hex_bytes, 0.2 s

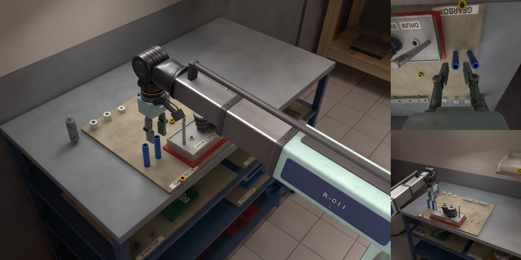R -102 720 800, 0 100 0, -67 0 -75, 32. Base. Camera 826, 1 66 75, 100 -1 0

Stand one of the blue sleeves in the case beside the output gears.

7FF7FD86C800800800AA9800800800
